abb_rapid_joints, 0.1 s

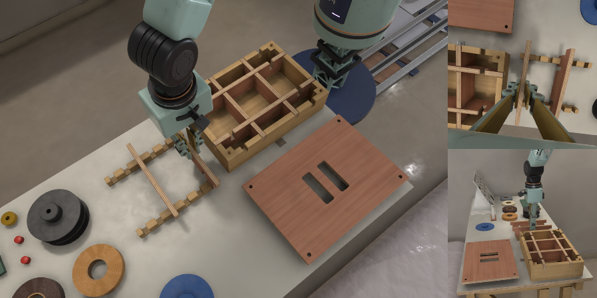R joints -14 49 91 0 40 -76, 861 211 904, 0 0 -100, 100 0 0, 11. Torso joints 147. Camera 997 595 1659, -24 -39 -89, -81 59 -4
MoveAbsJ [-14.2,48.6,90.9,0.0,40.3,-75.9], vmax, fine, tool0;
g_MoveTo 10.8;
Set_torso [146.8];

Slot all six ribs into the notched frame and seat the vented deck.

MoveAbsJ [-14.2,46.2,90.3,0.1,43.5,-75.9], vmax, fine, tool0;
g_MoveTo 0.2;
